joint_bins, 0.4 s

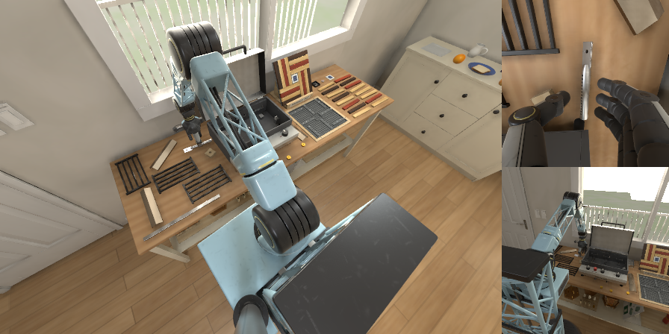R joints 5 56 4 89 -4 34 10, 800 -27 69, 1 1 -100, 99 -16 1, 46, tips 0 -40 176, 30 29 178, 0 30 178, -30 29 178. Torso joints 598. Base. Camera -5 162 955, 42 -32 -85, -60 -80 0

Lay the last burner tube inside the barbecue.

118 123 117 159 124 64 137 64 128 129 128 128 128 128 128 127 128 128 128 128 128 128 128 128
